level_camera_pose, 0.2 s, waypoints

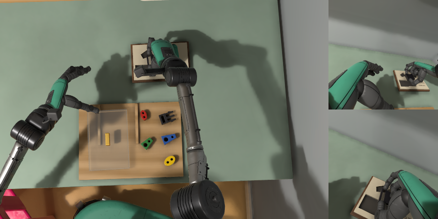R -43 1317 407, -34 94 -2, -6 0 100, 17, tips 17 24 107, 18 68 108, 6 45 63, -10 43 56, -22 42 51. L -199 1227 296, 75 64 19, 25 -1 -97, 96, tips 15 12 123, 21 -106 124, 4 -106 125, -13 -107 122, -28 -104 102. Base. Camera 1352, 0 98 19, 100 0 0
R489829352466594498494500600017t500500500i500500500m500500500r500500500l500500500 L450807324575564519525499403096t500500500i500500500m500500500r500500500l500500500 B500500500

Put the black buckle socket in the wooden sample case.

R488829351466594498494500600003t500508497i501491496 L450807324575563518525499403096
